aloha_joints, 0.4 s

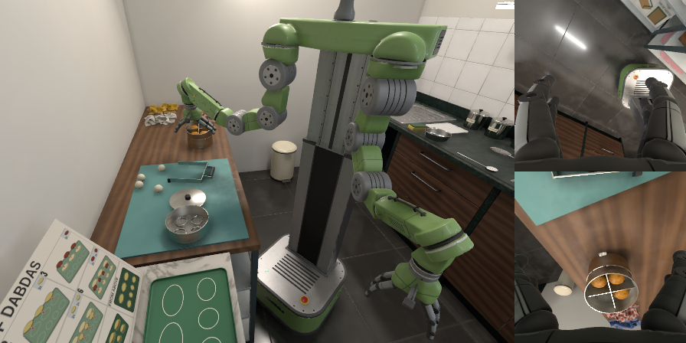R joints 76 5 51 62 109 148 91, 155 -674 149, -16 -12 -98, 63 -78 -1, 126, tips 19 -101 127, 18 102 129, -18 102 129, -18 -103 129. L joints 44 -20 58 75 61 -148 106, 344 453 83, 0 0 -100, 0 -100 0, 126, tips 18 74 147, 18 -74 147, -18 -74 147, -18 74 147. Torso joints 713. Base. Camera 859 406 708, -63 -56 -54, -68 73 3
[0.773, -0.356, 1.009, 1.316, 1.057, -2.591, 1.855, 1.00, 0.018, 0.074, 0.147, 0.018, -0.074, 0.147, -0.018, -0.074, 0.147, -0.018, 0.074, 0.147, 1.319, 0.080, 0.891, 1.082, 1.894, 2.577, 1.585, 1.00, 0.019, -0.101, 0.127, 0.018, 0.102, 0.129, -0.018, 0.102, 0.129, -0.018, -0.103, 0.129, 0.713, 0.000, 0.000, 0.000]

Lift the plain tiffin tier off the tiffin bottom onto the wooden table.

[0.772, -0.356, 1.008, 1.317, 1.055, -2.590, 1.854, 1.00, 0.018, 0.074, 0.147, 0.018, -0.074, 0.147, -0.018, -0.074, 0.147, -0.018, 0.074, 0.147, 1.457, 0.396, 0.647, 0.950, 2.034, 2.363, 1.655, 1.00, 0.019, -0.101, 0.127, 0.018, 0.102, 0.129, -0.018, 0.103, 0.129, -0.018, -0.102, 0.129, 0.713, 0.000, 0.000, 0.000]
